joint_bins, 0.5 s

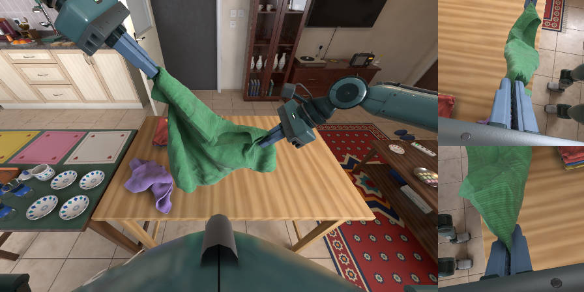R joints 91 60 -91 113 112 -54 -48, 441 -126 1114, 11 64 -76, 99 1 15, 3. L joints 101 50 -65 101 118 -87 -33, 440 134 1313, 12 -58 -81, -99 0 -14, 4. Torso joints 498. Base. Head 0 45. Camera 110 0 1428, 71 0 -71, 0 -100 0

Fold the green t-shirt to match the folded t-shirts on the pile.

164 122 137 123 129 67 155 1 113 144 132 138 135 137 120 0 128 128 128 128 128 128
